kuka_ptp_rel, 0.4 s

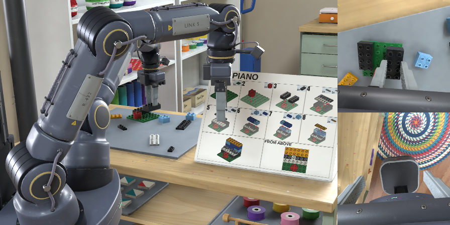R joints -36 39 5 65 -18 90 43, 440 40 257, 0 0 -100, 0 -100 0, 110. L joints 67 36 -25 51 12 75 -34, 141 771 75, 0 0 -100, 79 -62 0, 24. Torso joints 430. Base. Camera 494 -1295 642, -13 95 -28, 99 13 -3

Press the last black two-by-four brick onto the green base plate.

L: PTP_REL {A1 0.34, A2 0.88, A3 0.40, A4 2.16, A5 0.78, A6 -3.13, A7 -0.10}
L: GRIP(0.5)
